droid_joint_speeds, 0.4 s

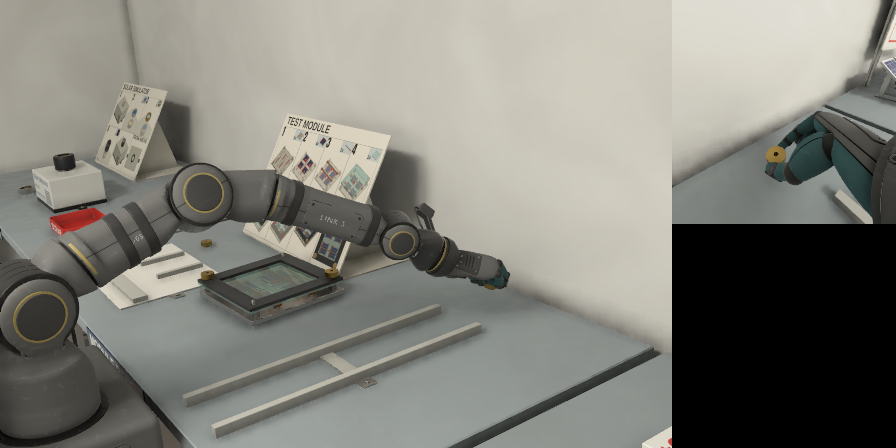R joints -5 64 -26 56 32 9 52, 768 -92 56, 62 35 -70, 50 -87 0, 12, tips 13 22 104, 13 55 105, 6 37 54. Torso joints 526. Base. Camera -78 -994 565, 50 81 -30, 84 -54 -8

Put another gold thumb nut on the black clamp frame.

[0.37, -1.06, 0.64, 1.54, -0.28, -0.66, -0.26, 1.00, 0.000, 0.000, 0.000, 0.000, 0.000, 0.000, 0.000, 0.000, 0.000, 0.000, 0.000, 0.000, 0.000]
